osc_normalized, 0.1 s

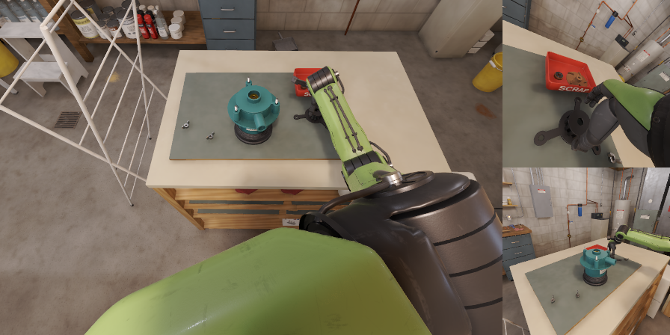R 540 -493 75, 1 -3 -100, 49 -87 3, 76, tips 14 1 124, 23 92 126, 7 92 126, -10 40 66. Base. Head -24 63. Camera 108 -26 694, 41 -18 -89, -40 -92 0

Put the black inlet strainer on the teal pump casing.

[0.000, 0.000, 0.000, 0.000, 0.000, 0.000, -0.60, 0.000, 0.000, 0.000, 0.000, 0.000, 0.000, 0.000, 0.000, 0.000, 0.000, 0.000, 0.000, 0.000, 0.000, 0.000, 0.000, 0.000]
